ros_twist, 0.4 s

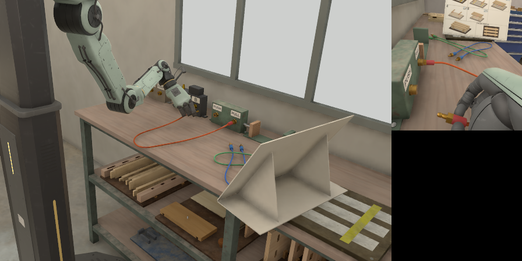R 660 56 44, 43 -19 -88, -42 -91 -1, 0, tips 20 41 127, 25 67 130, 8 53 76, -14 51 68. Base. Camera -524 -1090 694, 66 63 -40, 70 -71 5

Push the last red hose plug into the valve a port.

twist: {linear: {x: 0.000, y: 0.149, z: -0.002}, angular: {x: 0.11, y: 0.20, z: 0.62}}
gripper: {position: 0.000}
thumb: {thumb_x: -0.004, thumb_y: -0.024, thumb_z: 0.016}
index: {index_x: -0.005, index_y: 0.022, index_z: 0.019}
middle: {middle_x: 0.000, middle_y: 0.003, middle_z: -0.005}
ring: {ring_x: 0.000, ring_y: 0.003, ring_z: -0.005}
cmd_vel: {linear: {x: 0.000, y: 0.000}, angular: {z: 0.000}}
